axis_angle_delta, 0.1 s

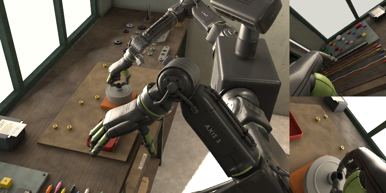R 484 -280 109, -1 0 -100, 95 30 -1, 6, tips 18 32 106, 18 62 108, 6 44 64, -9 41 57, -21 40 52. L 327 440 457, 0 0 -100, -100 0 0, 96, tips 15 12 123, 21 -106 124, 4 -106 125, -13 -107 122, -28 -104 102. Base. Camera 227 951 976, 9 -80 -59, -99 -12 1

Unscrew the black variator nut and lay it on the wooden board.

right position: 0.0 0.0 -0.1; rotation: 0.01 0.00 1.00 13.3; gripper: 0.0; thumb: 0.1 0.9 -0.4; index: 0.1 -0.9 -0.5; middle: 0.0 0.0 -0.1; ring: -0.1 0.0 -0.1; little: 0.0 0.0 0.0
left position: 0.0 0.0 0.0
base: 0.0 0.0 0.0
